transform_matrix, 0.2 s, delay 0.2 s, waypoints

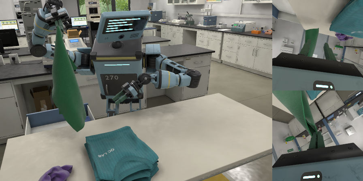R 496 -221 1411, 74 36 -57, -23 93 29, 3. L 455 24 1003, 36 -78 -50, 90 43 -1, 44. Base. Camera 1576 210 1516, -93 -6 -37, -5 100 -3
right matrix: -0.629 -0.231 0.742 0.496 0.082 0.930 0.359 -0.221 -0.773 0.287 -0.566 1.411; gripper: 0.003
left matrix: -0.221 0.905 0.364 0.455 0.450 0.426 -0.785 0.024 -0.865 -0.010 -0.502 1.003; gripper: 0.044
base: 0.000 0.000 0.000

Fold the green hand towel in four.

right matrix: -0.630 -0.230 0.742 0.496 0.082 0.930 0.358 -0.223 -0.772 0.286 -0.567 1.410; gripper: 0.002
left matrix: -0.222 0.905 0.362 0.455 0.454 0.425 -0.783 0.024 -0.863 -0.009 -0.505 1.003
base: 0.000 0.000 -0.001
